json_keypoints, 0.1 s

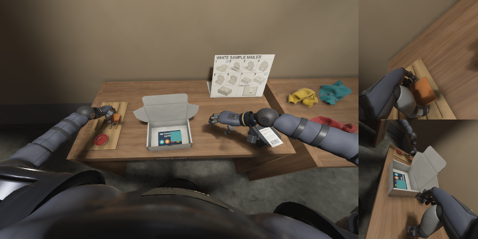R 441 -149 172, 4 13 -99, 36 92 14, 72, tips 15 3 124, 21 90 126, 4 90 126, -12 92 121, -27 93 108. L 497 508 51, 0 0 -100, -99 -17 0, 43, tips 15 -6 125, 15 -86 126, 6 -44 69, -10 -40 61, -21 -40 56. Base. Head 8 57. Camera 120 10 721, 53 8 -84, 14 -99 0
{"right": {"points": [435.8, -165.1, 290.6, 424.6, -191.8, 165.4, 457.9, -106.9, 178.1], "thumb": [15.0, 3.2, 124.2], "index": [21.4, 90.2, 125.6], "middle": [3.8, 90.3, 125.7], "ring": [-12.1, 91.6, 121.2], "little": [-27.3, 92.8, 107.9]}, "left": {"points": [497.0, 508.8, 171.3, 465.8, 503.2, 51.3, 528.0, 513.7, 51.2], "thumb": [15.1, -6.5, 124.6], "index": [14.7, -85.5, 125.5], "middle": [6.4, -43.5, 69.2], "ring": [-9.9, -40.3, 61.3], "little": [-20.9, -40.0, 55.6]}, "base": [0.0, 0.0, 0.000], "head": [0.141, 1.001]}

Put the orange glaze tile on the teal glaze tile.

{"right": {"points": [435.2, -165.4, 290.9, 424.1, -191.9, 165.8, 457.2, -107.5, 178.5], "thumb": [15.2, 3.3, 124.2], "index": [21.4, 90.1, 125.6], "middle": [3.9, 89.6, 125.3], "ring": [-12.1, 91.7, 121.2], "little": [-27.8, 92.2, 107.9]}, "left": {"points": [488.3, 500.6, 200.1, 464.4, 496.2, 80.2, 511.8, 504.1, 80.1], "thumb": [16.0, -28.8, 122.7], "index": [16.4, -63.6, 123.6], "middle": [6.3, -43.5, 66.2], "ring": [-9.9, -40.3, 58.3], "little": [-21.0, -39.8, 54.1]}}
